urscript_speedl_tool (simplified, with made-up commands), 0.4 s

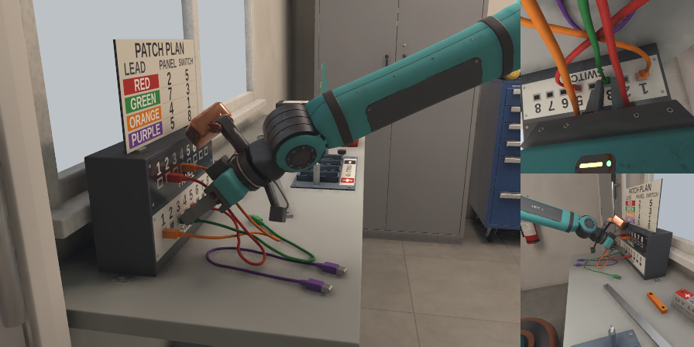R -123 281 741, -77 61 17, -22 0 -98, 14. Camera 349, -1 27 96, 100 2 0

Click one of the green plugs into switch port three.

speedl(in_tool([-0.011, -0.001, 0.013, 0.01, -0.01, 0.00]), a=5)
rq_move(255)
